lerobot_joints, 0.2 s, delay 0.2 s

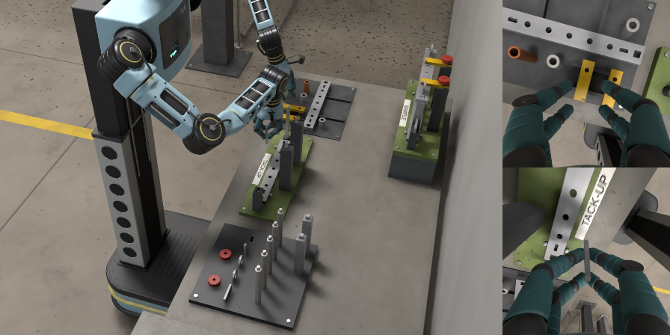R joints 49 7 -75 87 -123 92 49, 367 69 99, -12 10 -99, -91 -42 7, 0, tips 19 -7 130, 19 8 131, -19 5 130, -19 -5 129. L joints 67 82 -108 127 -141 55 -11, 370 328 78, 31 7 -95, 25 -97 1, 34, tips 19 26 131, 19 -25 131, -19 -26 131, -19 25 131. Torso joints 809. Base. Camera 779 -1359 1319, -23 70 -68, 95 31 0
{"right_j1.pos": 49.3, "right_j2.pos": 6.5, "right_j3.pos": -75.1, "right_j4.pos": 87.3, "right_j5.pos": -122.9, "right_j6.pos": 91.7, "right_j7.pos": 49.4, "right_grip.pos": 0, "right_thumb_x.pos": 18.6, "right_thumb_y.pos": -6.9, "right_thumb_z.pos": 130.2, "right_index_x.pos": 18.6, "right_index_y.pos": 8.0, "right_index_z.pos": 130.6, "right_middle_x.pos": -18.6, "right_middle_y.pos": 4.6, "right_middle_z.pos": 129.6, "right_ring_x.pos": -18.6, "right_ring_y.pos": -4.6, "right_ring_z.pos": 129.5, "left_j1.pos": 67.0, "left_j2.pos": 81.9, "left_j3.pos": -107.9, "left_j4.pos": 127.2, "left_j5.pos": -140.9, "left_j6.pos": 55.4, "left_j7.pos": -10.9, "left_grip.pos": 31, "left_thumb_x.pos": 18.6, "left_thumb_y.pos": 25.7, "left_thumb_z.pos": 131.0, "left_index_x.pos": 18.6, "left_index_y.pos": -25.0, "left_index_z.pos": 131.3, "left_middle_x.pos": -18.6, "left_middle_y.pos": -25.6, "left_middle_z.pos": 131.2, "left_ring_x.pos": -18.6, "left_ring_y.pos": 25.3, "left_ring_z.pos": 130.7, "t1.pos": 809.2, "forward.pos": 0.0, "left.pos": 0.0, "turn_left.pos": 0.0}

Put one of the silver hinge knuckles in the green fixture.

{"right_j1.pos": 48.0, "right_j2.pos": -5.4, "right_j3.pos": -73.7, "right_j4.pos": 67.0, "right_j5.pos": -129.2, "right_j6.pos": 83.1, "right_j7.pos": 65.4, "right_grip.pos": 0, "right_thumb_x.pos": 18.6, "right_thumb_y.pos": 19.4, "right_thumb_z.pos": 113.9, "right_index_x.pos": 18.6, "right_index_y.pos": -33.7, "right_index_z.pos": 91.8, "right_middle_x.pos": -18.6, "right_middle_y.pos": -32.5, "right_middle_z.pos": 96.2, "right_ring_x.pos": -18.6, "right_ring_y.pos": 32.5, "right_ring_z.pos": 96.2, "left_j1.pos": 65.8, "left_j2.pos": 86.1, "left_j3.pos": -107.6, "left_j4.pos": 116.8, "left_j5.pos": -135.7, "left_j6.pos": 42.9, "left_j7.pos": -26.1, "left_grip.pos": 31, "left_thumb_x.pos": 18.6, "left_thumb_y.pos": 25.7, "left_thumb_z.pos": 131.1, "left_index_x.pos": 18.6, "left_index_y.pos": -25.3, "left_index_z.pos": 131.3, "left_middle_x.pos": -18.6, "left_middle_y.pos": -26.0, "left_middle_z.pos": 131.2, "left_ring_x.pos": -18.6, "left_ring_y.pos": 25.7, "left_ring_z.pos": 130.8, "t1.pos": 809.2, "forward.pos": -0.1, "left.pos": 0.2, "turn_left.pos": 0.0}
